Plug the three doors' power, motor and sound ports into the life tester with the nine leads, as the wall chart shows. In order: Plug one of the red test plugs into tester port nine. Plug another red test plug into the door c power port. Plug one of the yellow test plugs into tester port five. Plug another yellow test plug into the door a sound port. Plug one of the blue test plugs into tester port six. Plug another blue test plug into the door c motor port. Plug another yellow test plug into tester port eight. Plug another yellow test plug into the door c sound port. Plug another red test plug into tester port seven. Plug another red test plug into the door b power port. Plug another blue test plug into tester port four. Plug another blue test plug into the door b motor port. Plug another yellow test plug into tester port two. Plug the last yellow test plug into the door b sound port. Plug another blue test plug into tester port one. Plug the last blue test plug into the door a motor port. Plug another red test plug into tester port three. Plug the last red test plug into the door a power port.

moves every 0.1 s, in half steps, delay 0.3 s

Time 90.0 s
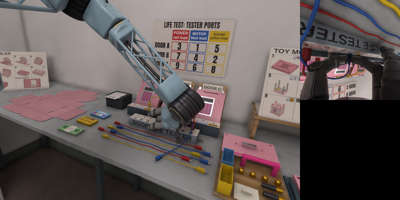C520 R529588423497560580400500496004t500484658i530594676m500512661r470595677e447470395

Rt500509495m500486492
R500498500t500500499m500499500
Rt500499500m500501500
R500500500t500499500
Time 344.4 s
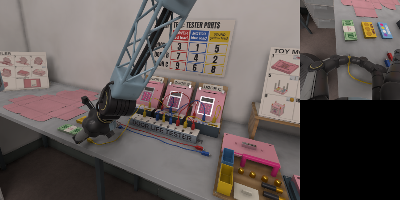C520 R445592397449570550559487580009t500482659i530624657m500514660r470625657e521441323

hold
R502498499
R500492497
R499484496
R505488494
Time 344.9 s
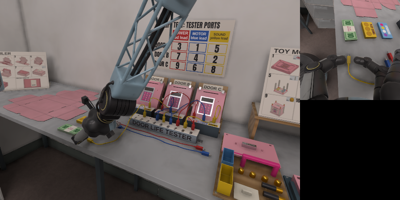C520 R446592397449570550559487580020t500478658i530625657m500520660r470625657e521441323

R511496492
R514506492
R512514493502498499500
R509512496
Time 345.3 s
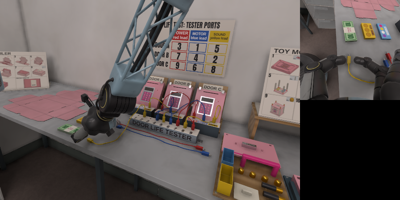C520 R446590396449570550559486580020t500478658i530625656m500521660r470625657e521439321

hold
hold
hold
R495510504
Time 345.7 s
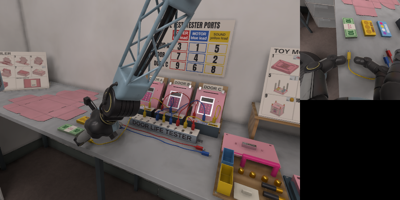C520 R449592395449570550558486580020t500478658i530625656m500521660r470625657e523440320

R490522510498498501500
R490530513
R491530512499498498500
R494522505
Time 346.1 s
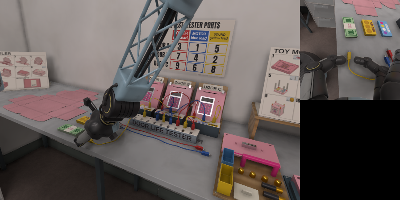C520 R447594395448570549558486580020t500478658i530625656m500521660r470625657e523443322

R500512503
R503506500
hold
hold
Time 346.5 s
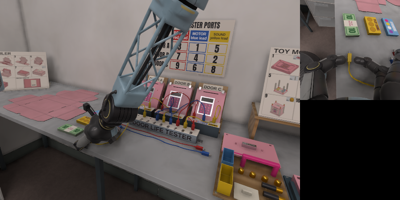C520 R446599397448571548557487581020t500478658i530625656m500521660r470625657e523447325

R500504500501500502500t500504501m500496500
R498504501t500505501m500495500
Rm500495500
Rt500503501m500495500
R500502500t500502501m500495500
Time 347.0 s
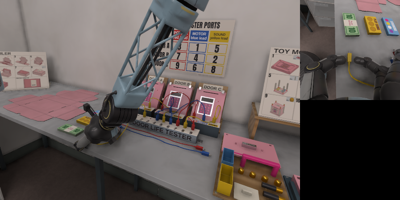C520 R446599397448570548557487581016t500480657i530625656m500519660r470625657e523448325

Rt500500499i500499501m500496498
Rt500505496i500494505m500488492r500496504
R500500500t500511493i500493506m500480486r500493506
R500488497t500513492i500492506m500478485r500493506
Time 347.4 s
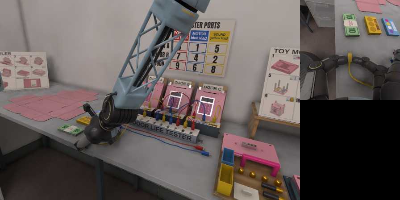C520 R446599397448570548557487581008t500483658i530625656m500514661r470625657e523448325

R499474496t500514492i500492506m500478487r500492506
R496466495t500513493i500492506m500480489r500492506e500474483
R496466495t500510495i500492505m500485492r500492506e498474484
R498478497501498502500t500506497i500492505m500490495r500492505
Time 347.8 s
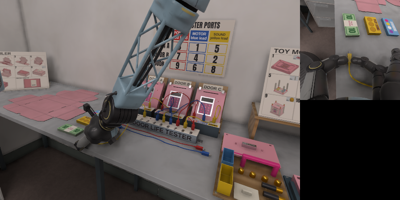C520 R446597397448570548557487581005t500483656i530617663m500512658r470619662e523446324

Ri500492505r500492505
Ri500492505r500492505
Ri500492505r500492504
R500498500i500492504
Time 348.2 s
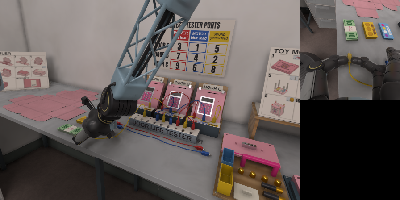C520 R445592396447570548557486581006t500483657i530607670m500512659r470608670e523442321

R497492502499496498500
R495482506496490495500r500496502
R491470512493484490500i500498501m500491495r500496502
R488460517493478488500m500490495e413406574
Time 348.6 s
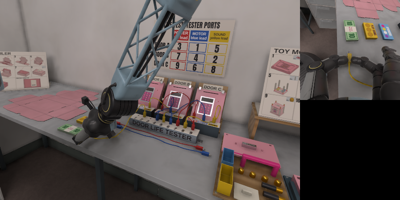C520 R445592396447570548556487582006t500483657i530598675m500512659r470599674e522441322

R487454520492474486500t500508496m500489494e392396579
R487450520491472484500t500509495m500486492e381398575
R489448521492470483500t500511494m500483490e377404566
R489444526493468480500t500512493m500481489e375412554
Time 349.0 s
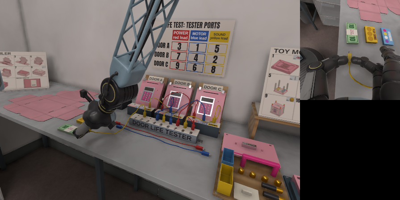C520 R444585399446575538544486589006t500483657i530595676m500512660r470595676e507424334

R491442527493468480500t500514492m500479487e381422542
R493442528493468480500t500514491m500478486e393434528
R496444531494466479500t500515491m500477486e400444521
R499444531497466480500e399450519
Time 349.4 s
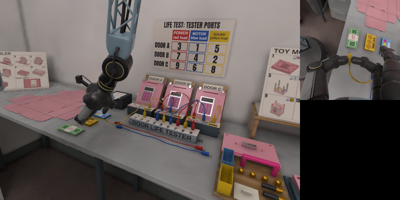C520 R442574403450584522522487597005t500484657i530595676m500512659r470595676e483406345

R500446533499466478500e402454517
R503446533499466478500e410462510
R505448534501466479500e421468505
R508450534503468480500e431472502
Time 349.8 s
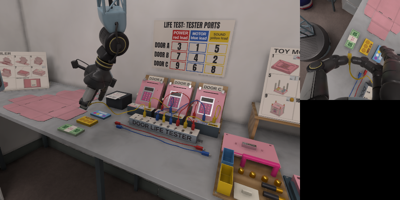C520 R441562410459591509496488599005t500484657i530595676m500512660r470595676e463395349

R509452536504468479500
R512454536504466479500
R515454536505466481500
R518456537508468481500
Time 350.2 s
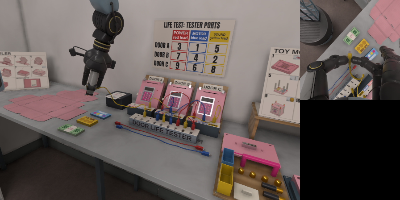C520 R443551417472596502471489595005t500484657i530595676m500512660r470595676e448388349

R521458537510468483500
R522460539510468483500
R523462537511468482500
R526464538512468483500
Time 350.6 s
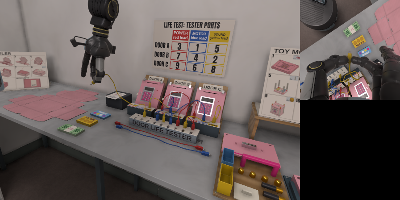C520 R447541425485599502447490584005t500484657i530595676m500512660r470595676e441385348

R528466537514468485500
R531468537515468486500
R532470539518466487500
R535474536518468487500
